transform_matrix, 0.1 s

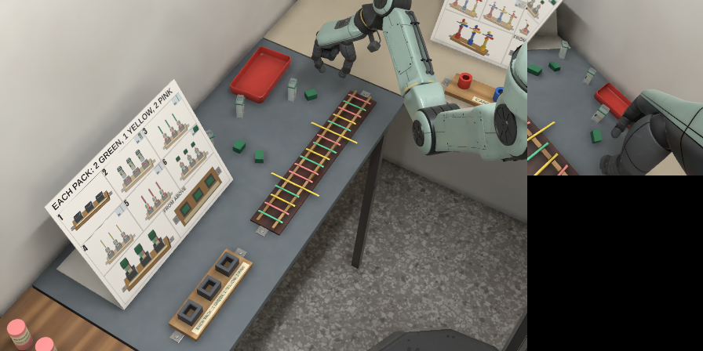R 574 -435 106, -1 0 -100, 100 10 -1, 20, tips 20 27 149, 20 80 150, 8 53 89, -13 48 80. Base. Camera 132 928 1449, 26 -57 -78, -90 -43 1
matrix: -0.097 0.995 -0.007 0.574 0.995 0.097 0.004 -0.435 0.004 -0.007 -1.000 0.106; gripper: 0.020; thumb: 0.020 0.027 0.149; index: 0.020 0.080 0.150; middle: 0.008 0.053 0.089; ring: -0.013 0.048 0.080
base: 0.000 0.000 0.000

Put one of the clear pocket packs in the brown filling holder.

matrix: -0.111 0.994 0.000 0.623 0.994 0.111 0.005 -0.418 0.005 0.001 -1.000 0.104; gripper: 0.018; thumb: 0.020 0.028 0.149; index: 0.021 0.079 0.150; middle: 0.008 0.053 0.090; ring: -0.014 0.048 0.080
